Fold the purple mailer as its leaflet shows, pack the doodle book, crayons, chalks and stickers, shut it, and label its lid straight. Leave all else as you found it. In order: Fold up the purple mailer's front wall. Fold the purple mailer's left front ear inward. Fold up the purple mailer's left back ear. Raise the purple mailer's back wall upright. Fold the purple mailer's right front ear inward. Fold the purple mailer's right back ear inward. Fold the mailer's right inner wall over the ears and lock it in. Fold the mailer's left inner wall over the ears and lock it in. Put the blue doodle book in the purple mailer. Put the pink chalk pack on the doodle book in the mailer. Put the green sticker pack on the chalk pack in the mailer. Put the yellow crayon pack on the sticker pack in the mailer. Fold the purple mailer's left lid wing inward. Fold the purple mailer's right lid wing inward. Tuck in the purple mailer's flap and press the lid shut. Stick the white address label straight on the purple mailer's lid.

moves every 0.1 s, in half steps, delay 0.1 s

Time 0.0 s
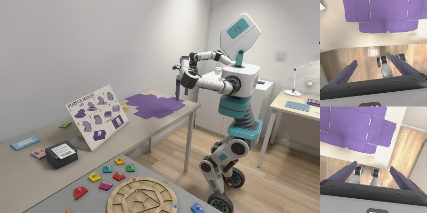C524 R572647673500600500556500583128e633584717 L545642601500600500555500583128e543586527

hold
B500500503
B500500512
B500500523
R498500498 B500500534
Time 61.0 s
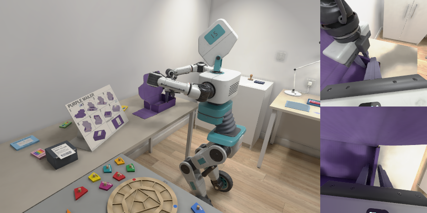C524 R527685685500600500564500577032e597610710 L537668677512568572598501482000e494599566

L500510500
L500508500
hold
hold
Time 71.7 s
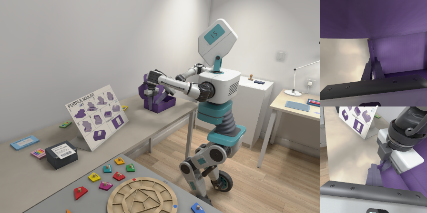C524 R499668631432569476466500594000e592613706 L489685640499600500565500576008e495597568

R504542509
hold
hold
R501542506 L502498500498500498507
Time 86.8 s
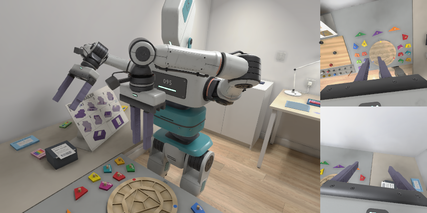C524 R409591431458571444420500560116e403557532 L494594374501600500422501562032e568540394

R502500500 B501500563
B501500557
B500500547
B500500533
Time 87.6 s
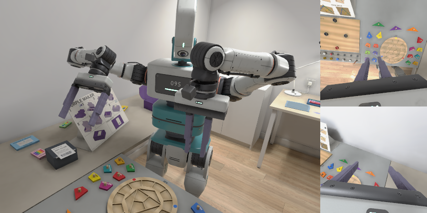C524 R429591405472571436409500540116e401557505 L525594368500600500410500543032e590540403

hold
hold
R500500500
hold
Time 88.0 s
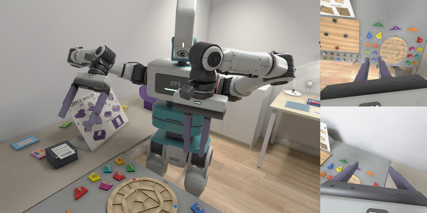C524 R429591405472571435409500540116e401557505 L525594368500600500410500543032e590540403

hold
R477516521501526494500
R451532544503554488500
R435542559503562488500
R430548566505562489500
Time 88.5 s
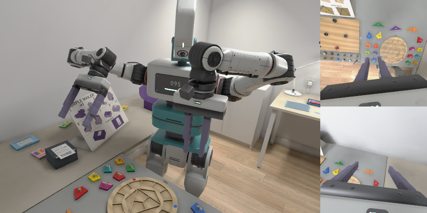C524 R422595411460574445422505563116e400558505 L525594368500600500410500543032e590540403

R427550570505562487500
R425550569503562486500
R425550569505562489500e494514519
R424550571505562489500e496512520
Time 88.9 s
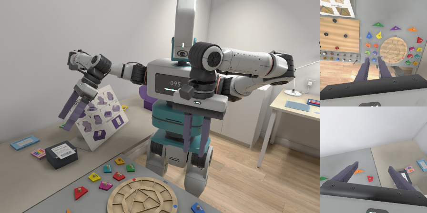C524 R406607427447580470461509592116e399562509 L525594368500600500410500543032e590540403

R427548570505562489500
R427550570505562489500
R425550569503562488500
R427550570503562486500
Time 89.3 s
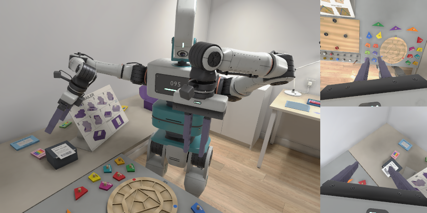C524 R389618442447585499509507599116e397567514 L525594368500600500410500543032e590540403

R427550570503562486500
R427550568505558489500
R427548568504548493500
R425548569501534494500
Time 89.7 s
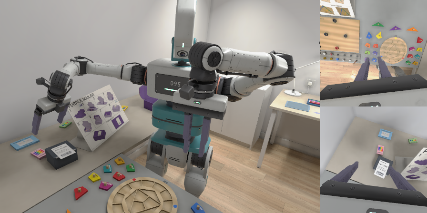C524 R373629458461589523553501585116e397572518 L525594368500600500410500543032e590540403

R425550569500516498500
R427550570500504500500
R427548568
R425548567
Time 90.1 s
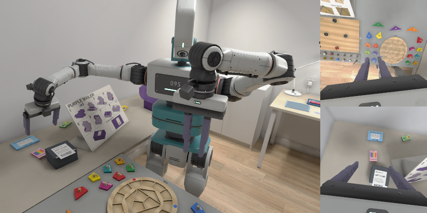C524 R358639472467590528563499578116e397575526 L525594368500600500410500543032e590540403

R425550567
R425550567
R427548570
R427548570
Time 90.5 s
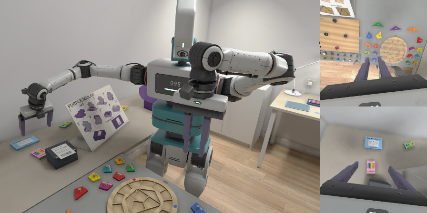C524 R339652489467590528563499578116e398579536 L525594368500600500410500543032e590540403

R425548567
R426548565e498504498
R430548564e497504487
R433544559e494506474
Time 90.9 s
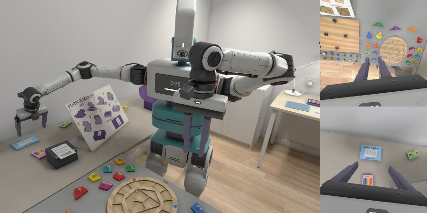C524 R325661503467590528563499578116e398581536 L525593368500600500410500543032e590540403

R441538550
R455528537
R475516519
hold
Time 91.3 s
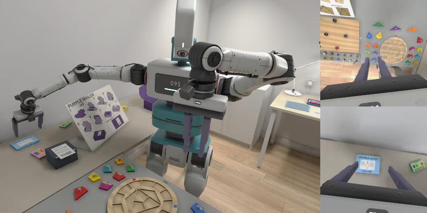C524 R312670515466590528562499578116e397583529 L525594368500600500410500543032e590540403

R500500498500500502500
hold
hold
hold
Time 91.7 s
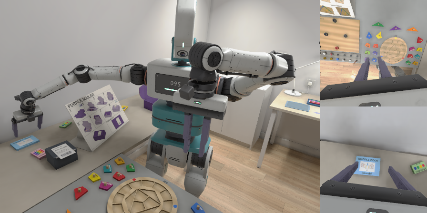C524 R311670516466590527562500578116e397583529 L525594368500600500410500543032e590540403

hold
R502500500
hold
R502500500
hold
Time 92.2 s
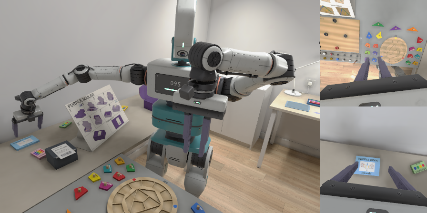C524 R311670516466590527562500578116e397583529 L525594368500600500410500543032e590540403

hold
R502516484496498501512
R503532470493496505500
R502536466492496506500
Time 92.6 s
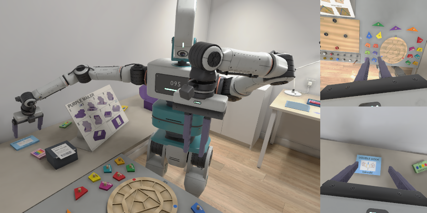C524 R312673513465590525562502579116e397584529 L525594368500600500410500543032e590540403

R501536467492496506500
R501536480
R501536494
R500528500
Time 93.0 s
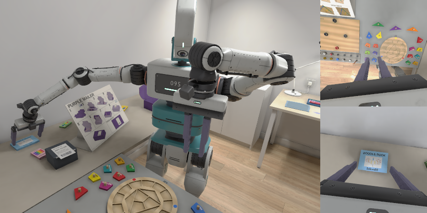C524 R312681508461590521560508580128e397586527 L525594368500600500410500543032e590540403

R500516500
R497506493
R494502492
R495500495
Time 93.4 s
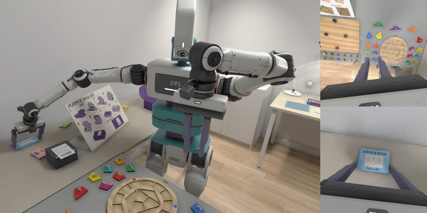C524 R311684507461590521560508580128e397589523 L525594368500600500410500543032e590540403

R498500498
R500504500502500498500
R500508500507500495500
R500510500510500494500
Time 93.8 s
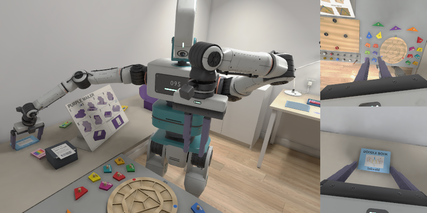C524 R311685507463590523560504580128e397591520 L525594368500600500410500543032e590540403

R500510500508500494500
hold
hold
hold
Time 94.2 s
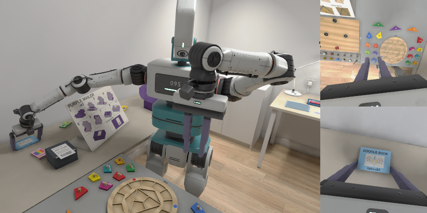C524 R311686507465590526560500580128e398594515 L525594368500600500410500543032e590540403

R500500500500500500497
hold
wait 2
R500500500500500500497
hold
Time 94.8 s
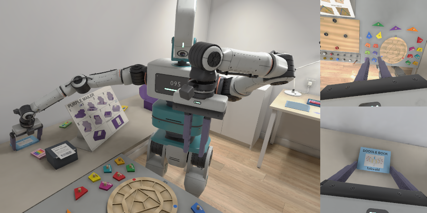C524 R311686507465590526560500580125e398594515 L525594368500600500410500543032e590540403

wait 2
R500462500 L529512498491492502540
R503424495 L562526496483484504540
R521402480 L587534495480482508540
R540404458 L595538495482482508540
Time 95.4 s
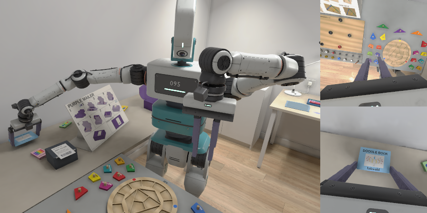C524 R313673505465590526560500580125e397584523 L537598367498599489406502534032e606542405

R552416442 L592540494482482506540e605530532
R558426433 L585538495482482506530e594532536
R563430428 L572532498482484506500
R566430427 L556524498483484504500
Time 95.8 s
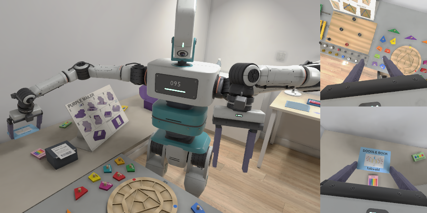C524 R324657493465590526560500580125e397579529 L554606366495597476402500522072e624548411

R564432426 L531512499489490502500
R564432426500498500500 L508504500
R563432428500490498500e499472475
R563430428500480498500e501472480 L500500500
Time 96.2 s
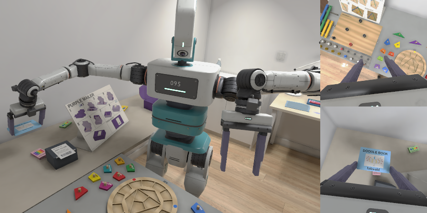C524 R340639474464590525557500582125e397573525 L560608366495595469401500516081e632553415

R563428428500470500500
R565430429502462500500
R563432428502458498500
R563432428500456498500
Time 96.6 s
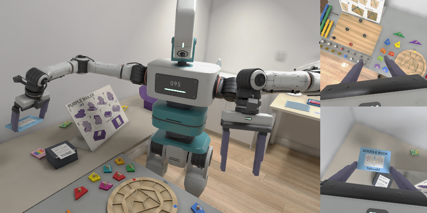C524 R352625460459590516536500593125e397570523 L560608366495595470401500516081e632553415

R563430428500456500500
R563430428500458500500
R563430428500458498500
R563430428500456498500
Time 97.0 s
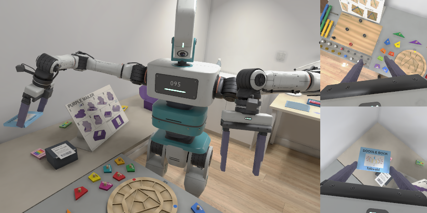C524 R368608442456590500499500600125e398563515 L560608366495595470401500516081e632553415

R563432432500456500500e511462468
R558436435498458500500
R550444444498458500500
R539458455500460500500
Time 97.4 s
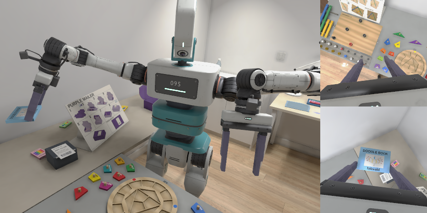C524 R380595429458590487470500595125e400557510 L560608366495595470401500516081e632552415

R520478476500476500500
R506492493
hold
hold
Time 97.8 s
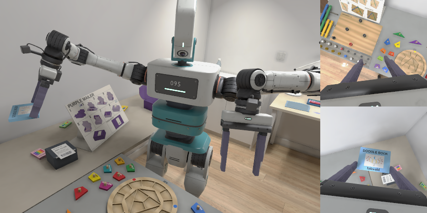C524 R384590425461590481456500590125e401555508 L560608366495595470401500516081e632553415

hold
hold
hold
R498500502
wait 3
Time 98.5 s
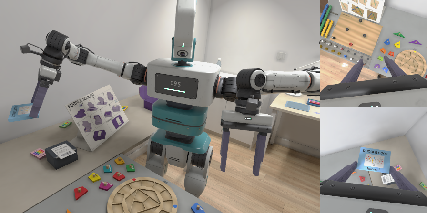C524 R384591425461590481456500590125e401555508 L560608366495595470401500516081e632553415

B500500499
B500500495
R500500500 B500500489
B500500484
B500500479
